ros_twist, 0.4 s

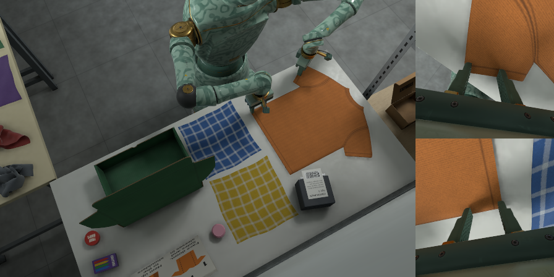R 503 -71 822, 2 0 -100, 0 -100 0, 46. L 426 213 819, 0 0 -100, 49 -87 0, 46. Base. Camera 1055 -525 2210, -35 13 -93, 45 89 -5

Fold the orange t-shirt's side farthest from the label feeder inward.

right_twist: {linear: {x: 0.001, y: 0.000, z: -0.007}, angular: {x: 0.00, y: 0.00, z: 0.00}}
right_gripper: {position: 0.046}
left_twist: {linear: {x: -0.001, y: 0.000, z: -0.008}, angular: {x: 0.00, y: 0.00, z: 0.00}}
left_gripper: {position: 0.046}
cmd_vel: {linear: {x: 0.000, y: 0.000}, angular: {z: 0.000}}
